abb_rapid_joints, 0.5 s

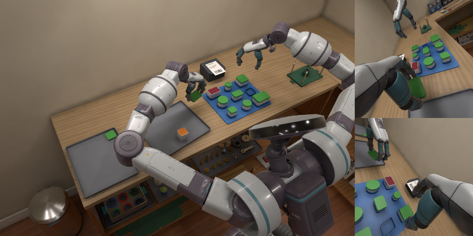R joints 142 73 -86 104 97 -71 3, 727 -391 191, -1 0 -100, 88 48 -1, 76, tips 21 10 153, 34 106 154, 9 106 154. L joints 136 34 -88 96 108 -62 -15, 750 -41 132, 0 1 -100, -24 97 1, 69, tips 21 -13 153, 34 -103 155, 9 -103 154. Torso joints 279. Base. Camera -148 640 1248, 55 -35 -76, -55 -84 -1
T_ROB_R: MoveAbsJ [142.3,73.3,-86.3,103.9,97.4,-70.8,3.4], vmax, fine, tool0;
T_ROB_R: g_MoveTo 76.2;
T_ROB_R: Set_thumb [21.5,9.5,153.1];
T_ROB_R: Set_index [33.8,106.1,154.4];
T_ROB_R: Set_middle [9.1,106.2,154.3];
T_ROB_L: MoveAbsJ [135.8,33.7,-87.5,95.6,107.7,-61.6,-15.0], vmax, fine, tool0;
T_ROB_L: g_MoveTo 69.5;
T_ROB_L: Set_thumb [21.3,-13.1,153.4];
T_ROB_L: Set_index [33.9,-102.5,154.6];
T_ROB_L: Set_middle [9.0,-103.4,154.1];
Set_torso [278.7];
Set_base [0.0,0.0,0.0];

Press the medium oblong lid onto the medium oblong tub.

T_ROB_R: MoveAbsJ [142.1,73.3,-86.4,104.0,97.3,-70.5,3.4], vmax, fine, tool0;
T_ROB_R: g_MoveTo 75.8;
T_ROB_R: Set_thumb [21.8,9.2,153.2];
T_ROB_R: Set_index [33.8,106.4,154.4];
T_ROB_R: Set_middle [9.1,106.4,154.3];
T_ROB_L: MoveAbsJ [132.3,16.9,-85.1,79.6,112.6,-65.1,-30.8], vmax, fine, tool0;
T_ROB_L: g_MoveTo 55.0;
T_ROB_L: Set_thumb [21.5,-17.7,153.4];
T_ROB_L: Set_index [33.8,-100.0,154.6];
T_ROB_L: Set_middle [8.9,-102.5,153.7];
Set_torso [281.5];
Set_base [0.0,-0.1,0.0];
